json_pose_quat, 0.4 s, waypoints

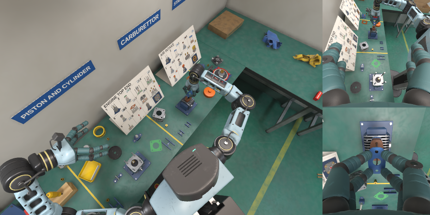R 463 -400 197, 0 0 -100, -97 -24 0, 14, tips 19 -14 131, 19 16 132, -19 16 132, -19 -14 132. L 375 199 567, 10 -86 -50, -97 -19 13, 112, tips 19 66 131, 19 -66 131, -19 -66 131, -19 66 131. Base. Camera 105 97 1144, 36 -26 -90, -58 -81 0
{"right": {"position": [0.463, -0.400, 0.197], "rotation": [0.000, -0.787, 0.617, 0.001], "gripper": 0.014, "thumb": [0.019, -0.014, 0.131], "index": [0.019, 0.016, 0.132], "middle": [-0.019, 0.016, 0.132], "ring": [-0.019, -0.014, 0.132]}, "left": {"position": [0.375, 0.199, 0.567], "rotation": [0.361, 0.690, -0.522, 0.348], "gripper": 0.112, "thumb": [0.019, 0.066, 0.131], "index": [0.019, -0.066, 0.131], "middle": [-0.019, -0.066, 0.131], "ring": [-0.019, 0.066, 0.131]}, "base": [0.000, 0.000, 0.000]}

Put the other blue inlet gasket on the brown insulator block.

{"right": {"position": [0.463, -0.401, 0.193], "rotation": [0.000, -0.784, 0.621, 0.001], "gripper": 0.000, "thumb": [0.019, -0.008, 0.130], "index": [0.019, 0.007, 0.129], "middle": [-0.019, 0.008, 0.129], "ring": [-0.019, -0.006, 0.128]}}
